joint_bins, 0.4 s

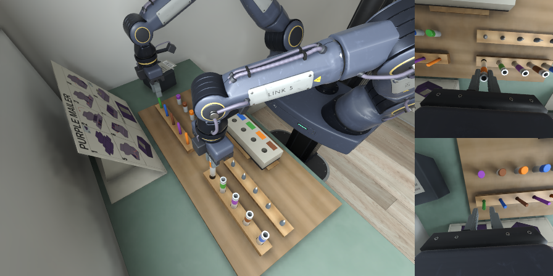R joints 6 38 -7 71 -16 68 -3, 559 -342 120, 0 0 -100, 6 100 0, 26. L joints -21 54 2 59 -21 76 24, 581 28 139, 1 0 -100, 9 100 0, 16. Torso joints 466. Camera 742 252 611, -33 -50 -80, -80 59 -4

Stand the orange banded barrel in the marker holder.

128 128 128 128 128 128 128 59 115 90 131 185 128 115 141 23 128
